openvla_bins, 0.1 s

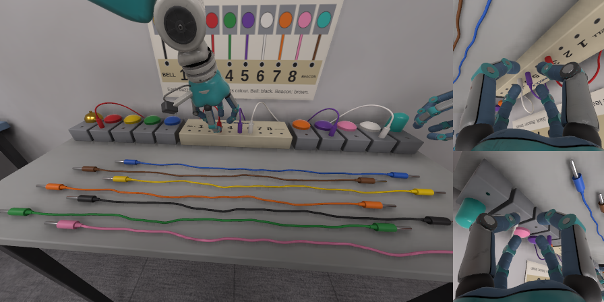R 465 -58 373, -26 49 84, -97 -15 -21, 34, tips 0 -24 123, 24 0 123, 0 24 123, -24 0 123. L -18 -77 405, 21 53 82, -97 2 23, 34, tips 0 24 123, 24 0 123, 0 -24 123, -24 0 123. Base. Head 0 35. Camera 277, 0 -82 -57

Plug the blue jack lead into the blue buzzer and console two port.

126 129 125 122 129 116 69 128 128 128 128 128 128 128 128 128 128 128 128 115 129 126 123 126 140 69 128 128 128 128 128 128 128 128 128 128 128 128 128 128 128 128 128
